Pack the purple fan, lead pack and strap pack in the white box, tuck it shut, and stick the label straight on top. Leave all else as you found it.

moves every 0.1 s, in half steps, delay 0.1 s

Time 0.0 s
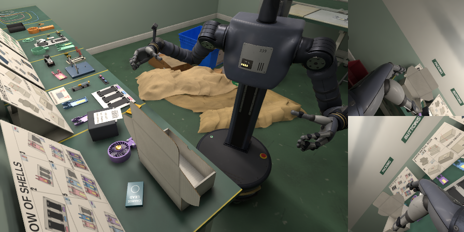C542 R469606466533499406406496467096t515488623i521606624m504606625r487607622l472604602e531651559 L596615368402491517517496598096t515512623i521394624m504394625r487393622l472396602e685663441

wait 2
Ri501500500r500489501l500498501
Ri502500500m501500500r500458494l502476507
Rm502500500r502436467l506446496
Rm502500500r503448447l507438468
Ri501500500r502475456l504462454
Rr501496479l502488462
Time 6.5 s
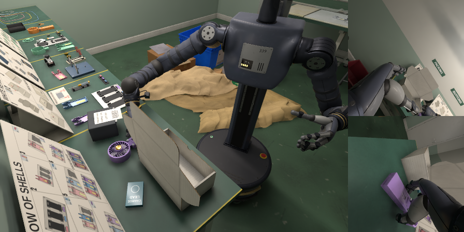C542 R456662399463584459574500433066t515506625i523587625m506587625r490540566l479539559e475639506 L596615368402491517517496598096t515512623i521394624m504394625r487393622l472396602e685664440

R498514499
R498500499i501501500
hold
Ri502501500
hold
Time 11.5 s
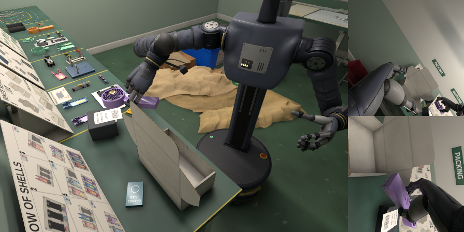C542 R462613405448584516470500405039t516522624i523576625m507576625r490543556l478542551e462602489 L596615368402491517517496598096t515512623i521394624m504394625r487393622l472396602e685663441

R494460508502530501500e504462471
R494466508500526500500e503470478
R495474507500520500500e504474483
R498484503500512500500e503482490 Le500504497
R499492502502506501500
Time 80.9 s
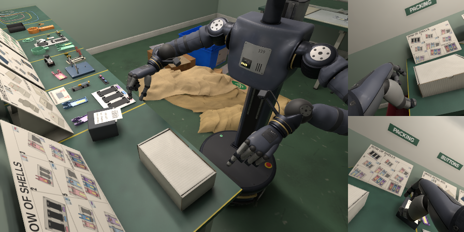C542 R460621419468584456426449457017t515524624i515569625m507544574r490540566l479539560e481627524 L547629346450586499561536570048t515497625i515410625m506456574r490459566l478460559e664611356

R489500545504538537500 L573480417518494504500
R489502538506534532500 L556482435514494503500
R490504528506528525500 L539486454509494503500
R494504519503518516500 L525492470508496503500
R496502511501510509500 L517496482
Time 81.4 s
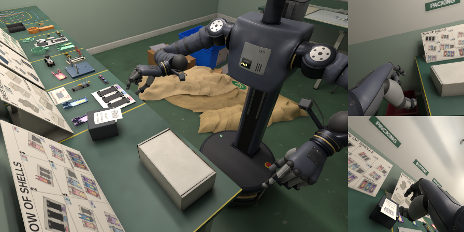C542 R457620430433570474434428476017t515525624i515569625m507544574r490540566l479539560e483631523 L563623328446584507555529578048t515497625i515410625m506456574r490459566l478460559e680600363

hold
hold
hold
L500500500
R500504500
R496526499499500508500e505504510
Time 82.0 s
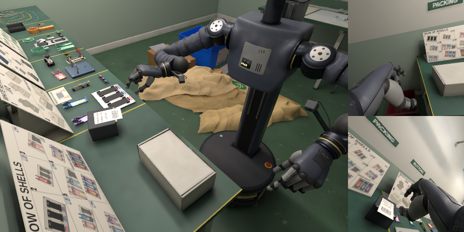C542 R456620431431568476435427478017t515525624i515569625m507544574r490540566l479539560e483631522 L564623327446584508555528578048t515497625i515410625m506456574r490459566l478460559e681599364

R489552496496502518500e512516519
R485570495492502523500e520528522
R485580495492500525500e523534519
R486580493492500525500e521532512
R486574493492500525500
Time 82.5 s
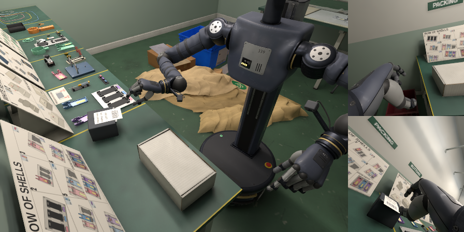C542 R452636430420553474450415483017t515525624i515569625m507544574r490540566l479539560e487637527 L564623327446584508555528579048t515497625i515410625m506456574r490459566l478460559e681599364

R477554492494500517500
R470534490497500509500t500502500i500498500
R468516489t500504500i500496500
R468506489
R470500490t500500501i500499500 L500500500
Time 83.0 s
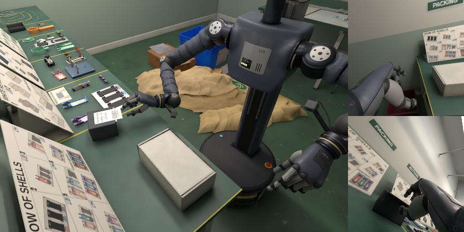C542 R445647427414543472460410486013t515527624i515567625m507544574r490540566l479539560e490641525 L564623327446584508555528579048t515497625i515410625m506456574r490459566l478460559e681599364

R471500492t500504499i500495499m500500499r500500499l500500499
R482498496t500499500i500499500m499500500r499500500l501500500
R494498498t500506499i500494499m500500499r500500499l500500499
Rt500501500i499500500m500500501r500500501l500500501
Rt500506499i500495499m500500499r500500499l500500499
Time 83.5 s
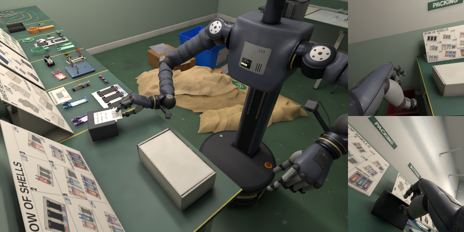C542 R440647426414543472459410486007t515531624i515562625m506544573r490540565l479539559e489641524 L564623327446584508555528579048t515497625i515410625m506456574r490459566l478460559e681599364

Rt500502501i500498501m500500501r500500501l500500501
hold
Rt499501501i500498501
Rt500504500i501495500
Rt500505500i501494500
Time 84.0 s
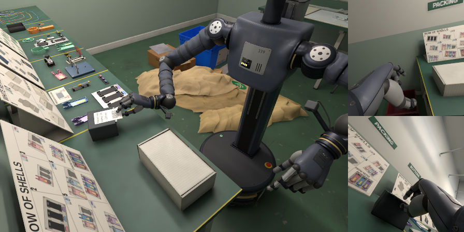C542 R440647426414543472459410486003t515533624i515560626m507544574r490540566l478539560e489641524 L564623327446584508555528579048t515497625i515410625m506456574r490459566l478460559e681599364

Rt500505500i501494500
Rt500505500i501494499
Rt500505500i500496499
R500492500t500502499i500496499
R498482499t501508497i502491497m500500499r500500498l501500498
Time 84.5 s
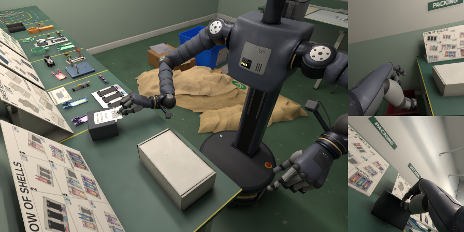C542 R440647426414543472459410486000t515539625i516554626m507544574r490540566l478539560e489641524 L564623327446584508555528579048t515497625i515410625m506456574r490459566l478460559e681599364

R498474499t501512495i502485494m500500497r500500497
R502470501t502514495i503485494l501500497e490484503
R504460501t501514495m500500497r500500497l501500497e489482502
R502448501m500500497r500500497e489482502
R499444502t501512495m500500497r500500497l501500497e487482500
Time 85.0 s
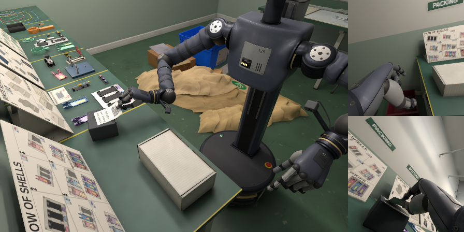C542 R440638426414543472459410486000t516541624i519551626m507544571r490540563l479539556e487638524 L564623327446584508555528579048t515497625i515410625m506456574r490459566l478460559e681598364

R497442501i500486494m500500497r500500497e487480500
R500444500m500500497l500500498e488480498
R500444500m500500497r500501497l500500498
R500450500
R500460500m500500497l500501499
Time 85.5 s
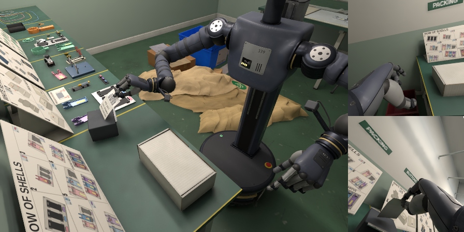C542 R440624426414543472459410486000t516541623i519551625m507544566r491540559l479539553e484633524 L564623327446584508555528579048t515497625i515410625m506456574r490459566l478460559e681599364

R500478500r499501498l500501499
R500492500
R500498500t502512495m500501499r499501499l500501499
hold
R503498499 L497500501t500498500i500504500
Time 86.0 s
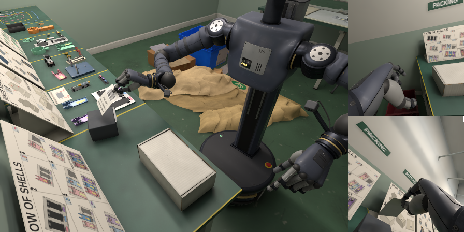C542 R440618426414543472459410486000t516541623i519551625m507544563r490542557l479540551e483631523 L564623327446584508555528579048t515497625i515410625m506456574r490459566l478460559e681599364

R519484488496498499500r500501499l500501499 L482502504503502499500t500496500i500505500
R539468473494498498500 L459504507504506499500i500505500
R559454459493496496500e497502442 L430508512509508499500t500496500i500505500
R572446444491494495500t503512496r500501500e499502422 L406510514511512498500t500496500i500505500
R580456434492494493500e507508405 L390512517513514498500i500505500
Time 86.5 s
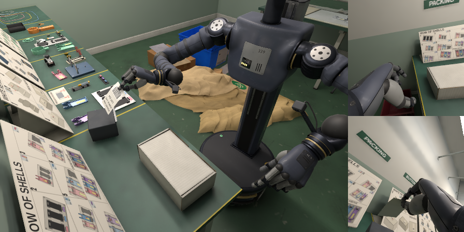C542 R450610419416543468458410489000t516541623i519551625m507545563r490543556l478542551e483632516 L553624329447584515559524577041t515492625i515417625m506456574r490459566l478460559e673604359

R582470427490494492500e517512396 L385512520513514498500t500497500i500505500
R582484420489494494500e527512395 L387512522513514498500t500496500i500505500
R581496418491494495500e534512400 L387510521511514499500i500505500
R578508419493494496500e540512408 L387510521511512499500t500496500i500505500
R573516422493492496500e545512418 L389512521513512498500t500496500i500505500
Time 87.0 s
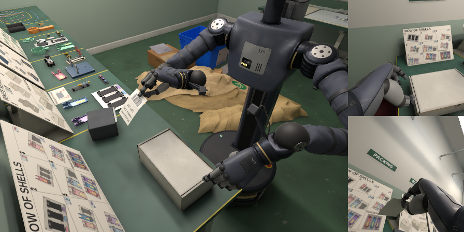C542 R473605397421545459453412494000t516541624i519551625m507545563r490543556l478542550e488635488 L521628336452581533570513570032t515487625i515424625m506456574r490459566l478460559e641614351

R558518435493494496500e540510438 L408508517511510499500t500496500i500505500
R542518451495496496500e532508456 L432506513506508500500t500496500i500505500
R534518463496496499500e525508470 L455504508504506501500t500495500i500505500
R527516469496496499500t504512495e521506476 L471502505t500495500i500505500
R525518470e520506477 L484502503502500501500t500495500i500505500
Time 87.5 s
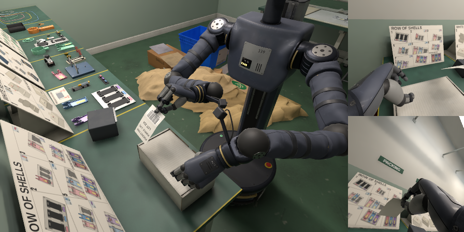C542 R486610382424545454450413497000t516541624i519551625m507545563r490543556l478542550e498637472 L501630340456579544576507564022t515481625i515431625m506456574r490459566l478460559e618615353

R525518470499496497500e520504477 L496500501t500495500i500505500
R523520470 Lt500495500i500505500
R523520470496498499500 Lt500495500i500505500
R525520470496498499500 Lt500495500i500506500
R523520470496498499500 Lt500495500i501506500
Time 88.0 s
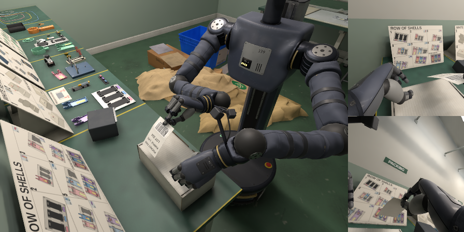C542 R493615373426546451449414498000t517541623i519551625m507545563r490543556l478542550e504639466 L500630340456578544576507564011t515474625i516439626m506456574r490459566l478460559e616615353

R520518473498498499500 Lt500495500i501506500
R519516477499498497500 Lt500495500i501506500
R511508487 Lt500495500i501506500
R503502497500498500500 Lt500494500
Lt500494500i500503499
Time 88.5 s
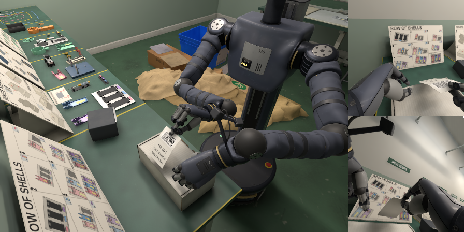C542 R497619367427546449448415498000t517541623i519551625m507545563r490543556l478542550e510640462 L500630340456578544576507564000t515466625i517447626m506456574r490459566l478460559e616615353

Lt500494500
R502502501 L499500502t500494499
R505514504e499502502 L488506515t500497499i500499500
R510530508500502500500t505513495e502510507 L477514530t500497499
R511534512e508516509 L471518536t500497499i500501500r500500499
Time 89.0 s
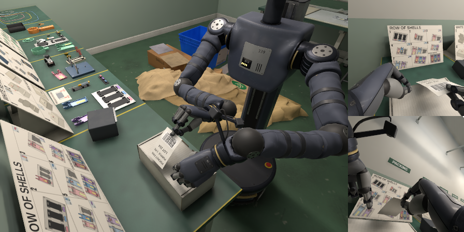C542 R498621368427546449448414498000t517541623i519551625m507545563r490543556l478542550e509641462 L499631342456578544576507564000t515463625i517451625m506456574r490459566l478460559e615616354

R511530510e507516511 L474516533t500496499
R512526508e506512508 L484508522m500500499l501500499
R512522508 Lt501494498i501504499m500500498r500500498l501500498
R512520508 Lm500500497r500500497l501500497
R512520508 Lm500500497r500500497
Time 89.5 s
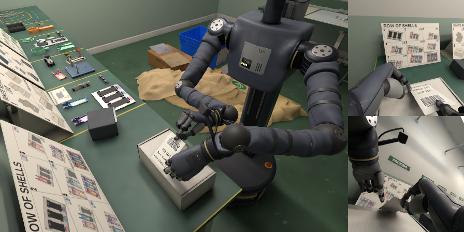C542 R501629370427546450448415498000t517541623i519551625m507545563r490543556l478542550e511644465 L494633348456578544576507564000t515461625i517450625m506456573r490459565l479460558e611617355

R511520510 Lm500500497r500500497l500500498
R511520510
R510522508 Lm500500498
R510522508 Li500503499r500499499
R508522507
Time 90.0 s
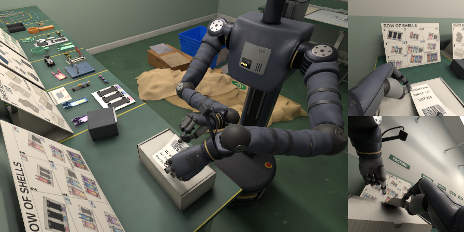C542 R504634372427546450448415498000t517541623i519551625m507545563r490543556l478542550e513648467 L494633348456578544576507564000t515462624i517451625m506456569r490459561l479460556e611617355

R507522504 Lt500495498l500499499
R503514503
Lt500496498i501503499
Li501502499
hold
